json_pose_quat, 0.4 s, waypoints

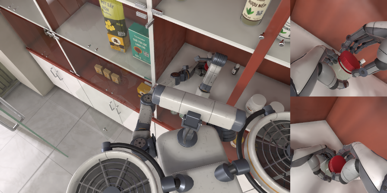R 485 -291 1402, 0 -1 -100, 94 -34 0, 49, tips 15 17 124, 21 80 125, 4 82 125, -13 75 121, -28 77 109. L 490 -305 1351, -36 -90 -23, -93 37 0, 57, tips 15 -3 124, 20 -74 125, 4 -75 126, -13 -77 122, -28 -73 109. Camera -223 168 2466, 49 -5 -87, -21 -98 -6
{"right": {"position": [0.485, -0.291, 1.402], "rotation": [0.003, 0.818, 0.575, -0.002], "gripper": 0.049, "thumb": [0.015, 0.017, 0.124], "index": [0.021, 0.080, 0.125], "middle": [0.004, 0.082, 0.125], "ring": [-0.013, 0.075, 0.121], "little": [-0.028, 0.077, 0.109]}, "left": {"position": [0.490, -0.305, 1.351], "rotation": [0.516, 0.438, -0.649, 0.349], "gripper": 0.057, "thumb": [0.015, -0.003, 0.124], "index": [0.020, -0.074, 0.125], "middle": [0.004, -0.075, 0.126], "ring": [-0.013, -0.077, 0.122], "little": [-0.028, -0.073, 0.109]}}

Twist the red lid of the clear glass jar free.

{"right": {"position": [0.485, -0.291, 1.405], "rotation": [0.003, 0.741, 0.671, -0.001], "gripper": 0.034, "thumb": [0.016, 0.040, 0.119], "index": [0.020, 0.065, 0.123], "middle": [0.004, 0.075, 0.124], "ring": [-0.013, 0.073, 0.121], "little": [-0.028, 0.076, 0.109]}, "left": {"position": [0.489, -0.305, 1.350], "rotation": [0.512, 0.435, -0.653, 0.350], "gripper": 0.043, "thumb": [0.014, -0.038, 0.120], "index": [0.020, -0.055, 0.120], "middle": [0.004, -0.065, 0.123], "ring": [-0.013, -0.071, 0.121], "little": [-0.027, -0.070, 0.109]}}
